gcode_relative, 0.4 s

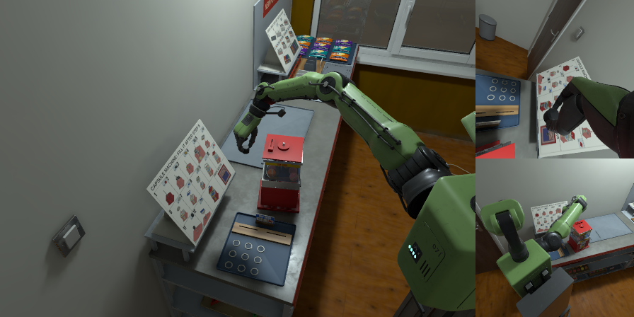R 408 -647 371, 3 -8 -100, 85 53 -1, 14, tips 15 27 124, 15 66 125, 6 45 62, -10 42 56. Base. Camera 527 331 1210, -7 -74 -67, -99 11 -2

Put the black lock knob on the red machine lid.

G91 G1 X0.7 Y0.9 Z0.0 A0.1 B0.0 C0.0 S0.5
M100 (base) 0.0 0.0 -9.7
